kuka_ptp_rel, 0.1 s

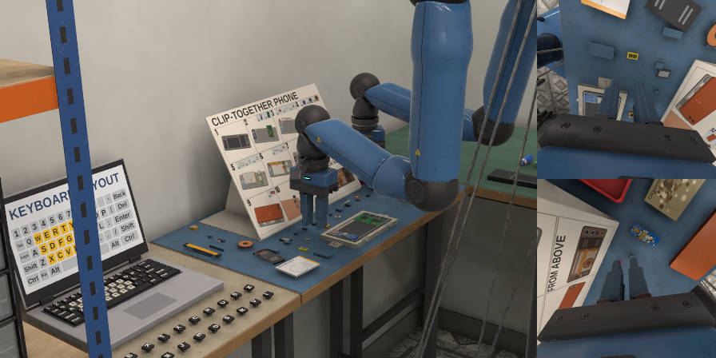R joints -8 4 103 0 -107 -121, 453 -165 60, 0 0 -100, -78 -62 1, 13. L joints -11 -7 114 1 -107 -77, 383 154 57, 0 -1 -100, 100 3 0, 25. Torso joints 771. Base. Camera -528 1428 706, 60 -73 -33, -78 -62 -3

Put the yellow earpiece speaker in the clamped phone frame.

L: PTP_REL {A1 1.71, A2 -0.34, A3 -0.85, A4 0.11, A5 1.33, A6 -1.52}
